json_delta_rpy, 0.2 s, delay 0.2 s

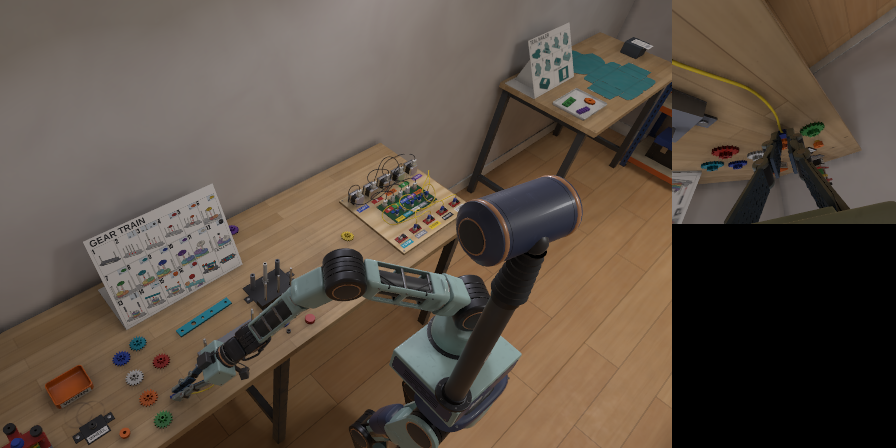R 424 619 32, 28 66 -70, -92 40 1, 11. Base. Camera -278 822 1384, 49 -51 -71, -64 -76 9

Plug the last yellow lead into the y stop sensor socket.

{"arm": {"position": {"x": -0.9, "y": -10.8, "z": 20.7}, "rotation": {"roll": -0.7, "pitch": 0.0, "yaw": 0.6}, "grip": 0.00}}
